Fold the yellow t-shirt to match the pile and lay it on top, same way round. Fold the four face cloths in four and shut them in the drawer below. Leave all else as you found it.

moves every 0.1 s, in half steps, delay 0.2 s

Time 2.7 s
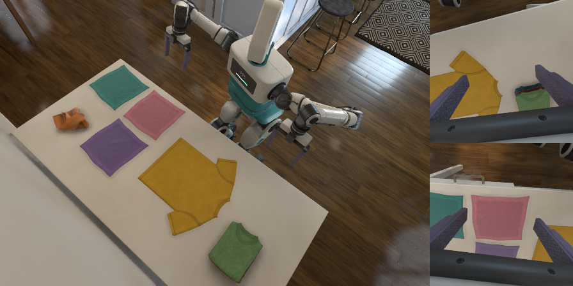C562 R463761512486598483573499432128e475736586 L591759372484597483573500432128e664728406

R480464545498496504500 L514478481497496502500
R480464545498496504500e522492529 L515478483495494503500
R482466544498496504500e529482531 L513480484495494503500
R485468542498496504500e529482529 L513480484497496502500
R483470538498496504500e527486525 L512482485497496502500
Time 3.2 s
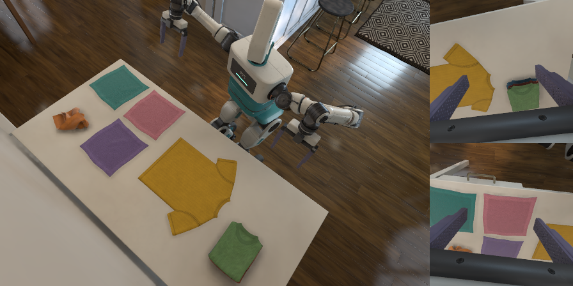C562 R457751525484597480576499435128e481735593 L595753368482596479576500435128e665728407

R483472536e526484521 L512482485497496502500
R486474533499498503500e524482518 L510482486497498502500
R487474531499498503500e523484516 L508484487498498504500
R490482521498498501500e515490512 L506490491
R497494509 L502496496500498500500
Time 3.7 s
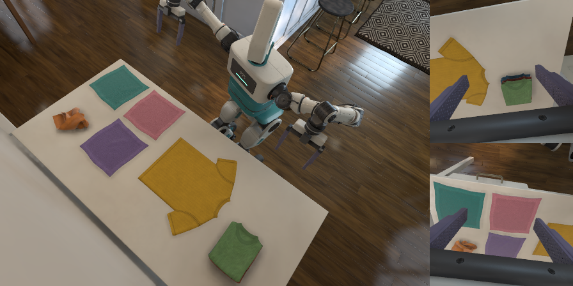C562 R453743534482596477578500437128e488731599 L598748364480595476578500437128e665727408

R498500501
hold
R500500500
B500500502
B500500508
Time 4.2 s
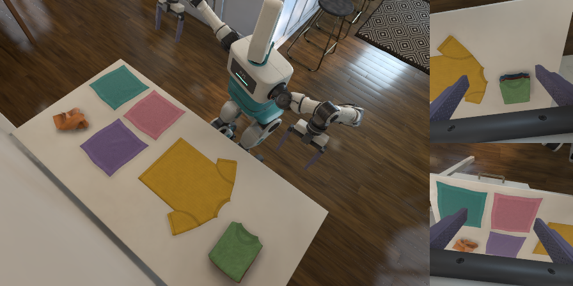C562 R453743535482596477578500437128e488730599 L598748363481595476578500437128e665727408

B500500517
B500500526
L503500501 B500500533
R499500498 B500500540
B500500548
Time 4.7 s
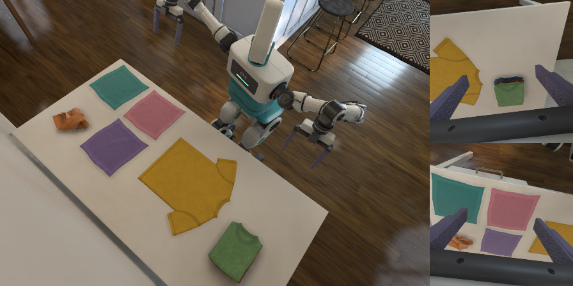C562 R451743525484596476582500443128e482730592 L608748365483595475582500443128e672727415

B500500555
R502500499 L502500499 B500500560
L503500501 B500500565
B500500570
B500500574
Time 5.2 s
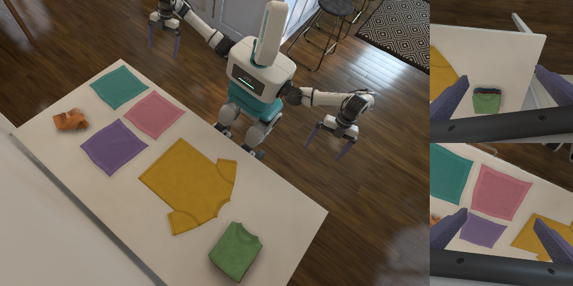C562 R450743495490596473593500462128e465730568 L639748374488595472593500462128e690727436

R499498498 B500500577
B500500579
R502500499 B500500581
B500500581
B500500581
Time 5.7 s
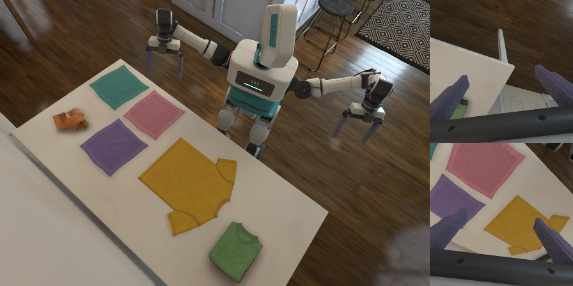C562 R459743456498596471600499491128e453730530 L675748396497595469600500492128e706727470

B500500579
B500500577
B500500574
B500500571
R498500501 B500500566
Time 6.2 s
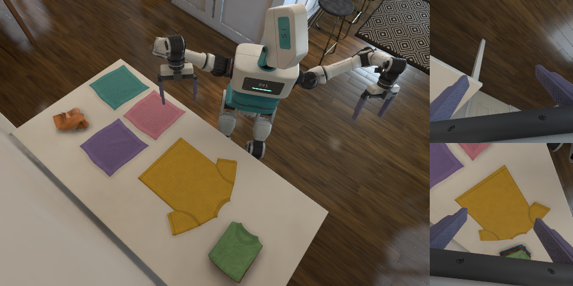C562 R483743418507596472597500524128e452730489 L706748431507595470597500524128e711727509

B500500560
B500500554
B500500548
B500500541
L499500498 B500500534
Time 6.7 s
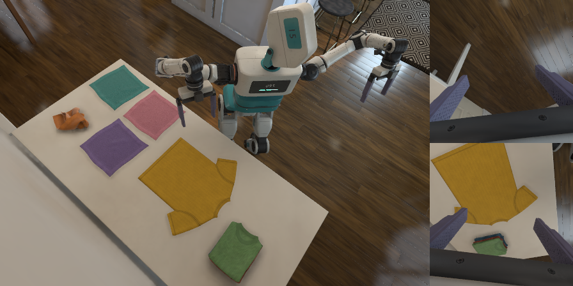C562 R503743399513596474590500544128e459730460 L719748459513595472590500544128e708727537

R498500501 B500500526
B500500517
R498500501 L499500498 B500500509
B504500503
B515500500
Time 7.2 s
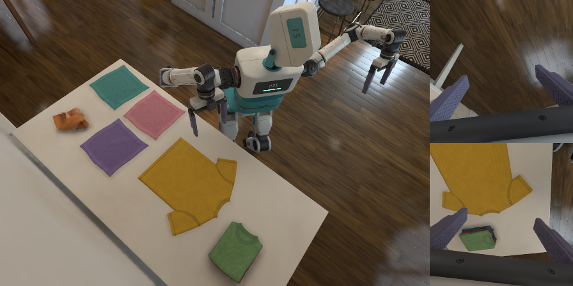C562 R511743393515596475586500551128e463730449 L722748469515595473586500551128e704727548

B530500499
B543500500
B552500500
B556500500
B555500500
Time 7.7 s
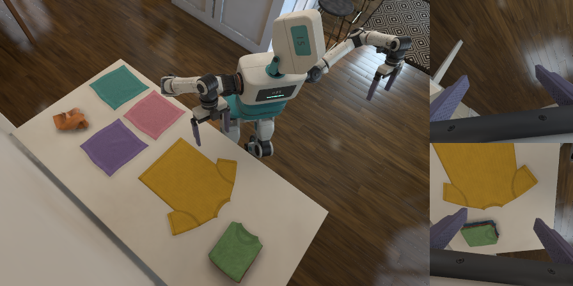C562 R515743376515596475586500551128e467730432 L726748451516595473586500551128e709727530

B548500500
B537500500
R498498504 B523500500
hold
B500500495
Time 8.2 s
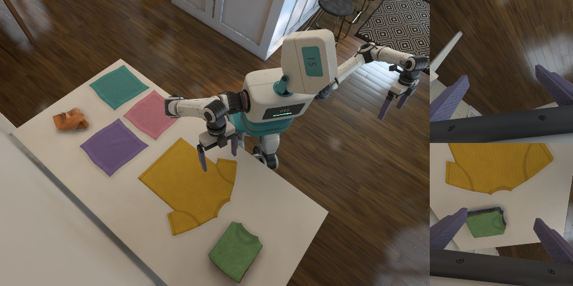C562 R521743352515596476586499551128e473730409 L732748427515595474586500551128e714727507

B499500487
B500500477
L501502494 B500500469
R498500501 L499500498 B500500461
B500500453
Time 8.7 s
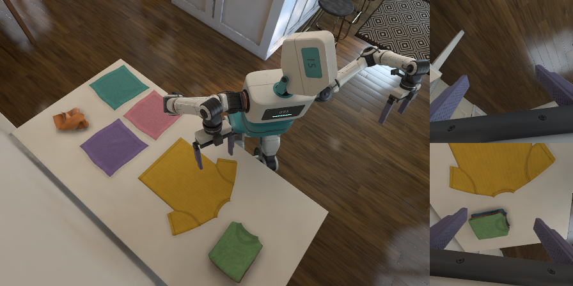C562 R514743358513596474589500545128e469730417 L729748419514595473589500545128e716727499

R498500501 L499500498 B501500446
B501500439
B500500434
B500500429
B500500426
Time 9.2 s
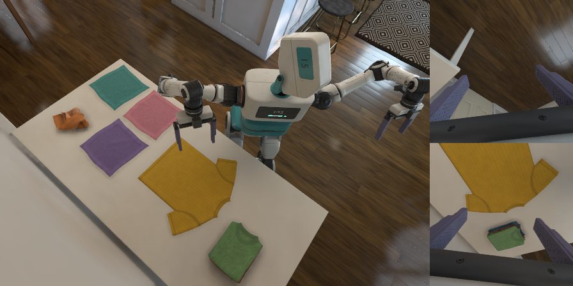C562 R492743378508596472597500525128e461731445 L716748391508595470597500525128e721727472

R500500500 L499500498 B500500423
B500500421
B500500420
B500500420
B500500421
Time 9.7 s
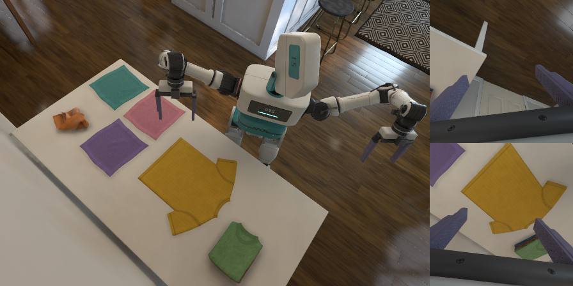C562 R469743416498596471600499492128e461731485 L685748355498595470600500492128e717727434

B500500423
B500500426
B500500430
B500500436
B500500442
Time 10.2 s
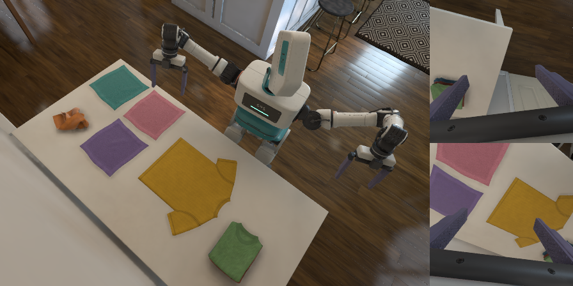C562 R460743450491596472594499466128e473731523 L653748335490595471594500467128e702727400

B500500448
B500500455
L503500501 B500500462
B500500471
R499500498 B500500480
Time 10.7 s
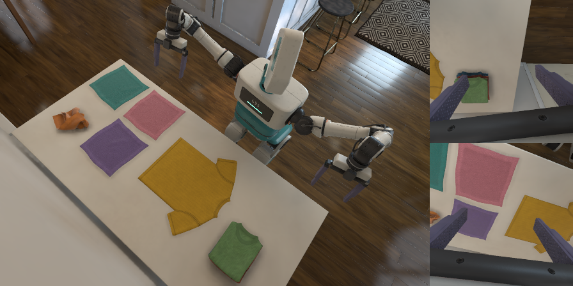C562 R460743476486596474586499449128e486731545 L627748327485595474586500449128e688727380

B500500488
R501500497 L502500499
hold
hold
hold
